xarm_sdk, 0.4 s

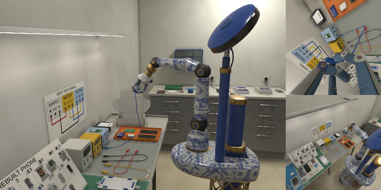R 501 -82 413, 59 8 -80, -44 87 -23, 19, tips 0 29 102, 11 2 133, -12 3 133. Base. Camera 115 1413 771, 21 -95 -24, -98 -21 -2
arm.set_servo_cartesian([501.3, -81.8, 413.1, -163.9, 33.3, -144.2])
arm.set_gripper_position(114)
arm.move_thumb(0.0, 28.5, 101.8)
arm.move_index(11.4, 2.5, 133.4)
arm.move_middle(-12.0, 3.1, 133.2)
base.move(0.0, 0.0, 0.0)

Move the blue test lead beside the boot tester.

arm.set_servo_cartesian([492.6, -99.3, 306.1, -180.4, 13.3, -139.9])
arm.set_gripper_position(27)
arm.move_thumb(0.0, 28.6, 101.7)
arm.move_index(-0.1, 1.5, 127.2)
arm.move_middle(-0.8, 1.6, 126.6)
